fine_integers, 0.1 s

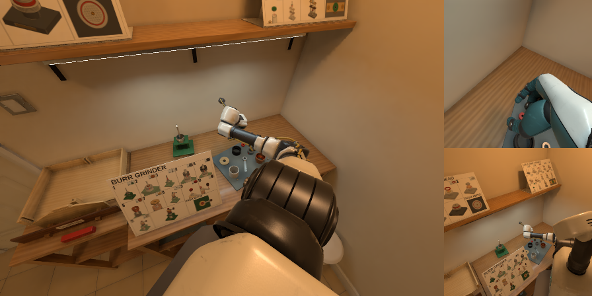R 370 -676 192, 37 -16 -92, -39 -92 0, 17, tips 15 24 124, 15 70 126, 6 43 75, -10 40 66, -22 39 60. Base. Head -55 49. Camera 36 -71 772, 38 -54 -75, -82 -58 0
37026,-67553,19177,29379,-5993,6167,1749,1532,2399,12435,1548,6957,12564,622,4339,7454,-969,4033,6619,-2162,3927,6004,0,0,0,-9554,8468

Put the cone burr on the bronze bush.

34109,-69932,18491,28503,-8327,5982,1756,1518,2404,12438,1537,6967,12566,634,4347,7499,-1050,4035,6573,-2146,3929,6015,-11,0,0,-9549,8467
